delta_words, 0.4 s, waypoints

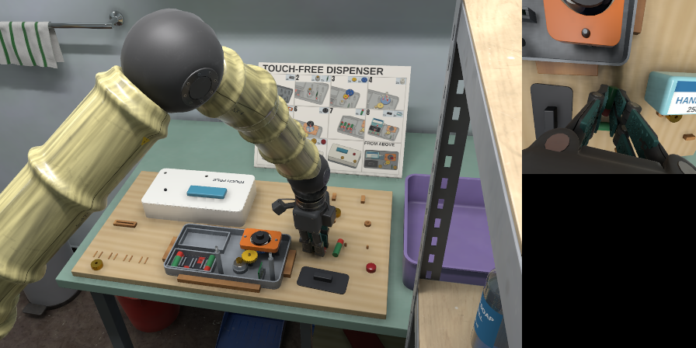R 59 826 837, 6 99 13, 44 -14 89, 14. Base. Camera 866, -5 59 80, 100 8 0

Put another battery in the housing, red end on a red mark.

R left 6 up 30 near 1 tipaway 0 close 8 B501500500
